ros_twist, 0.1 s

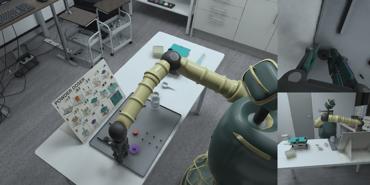R 568 365 27, 0 0 -100, 2 -100 0, 37. Base. Camera 160 798 1185, 37 -55 -75, -84 -55 -1

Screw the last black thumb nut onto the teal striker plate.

twist: {linear: {x: 0.000, y: 0.001, z: -0.004}, angular: {x: 0.00, y: 0.00, z: 0.00}}
gripper: {position: 0.020}
cmd_vel: {linear: {x: 0.000, y: 0.000}, angular: {z: 0.00}}
